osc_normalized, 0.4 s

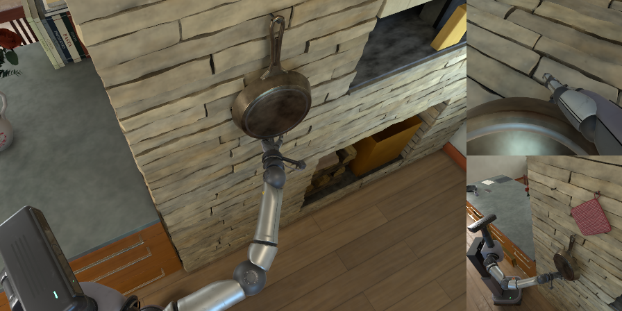R 751 -302 1285, 85 11 52, 44 40 -80, 0, tips 54 80 67, 20 73 89, 4 70 93, -11 66 89. Camera 37 -394 2170, 52 18 -84, 31 -95 0

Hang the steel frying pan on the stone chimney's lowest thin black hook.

[-0.006, 0.032, -0.006, -0.038, 0.002, 0.107, 1.00, 0.000, 0.000, 0.000, -0.003, -0.023, -0.009, 0.000, 0.000, 0.000, 0.000, 0.000, 0.000]
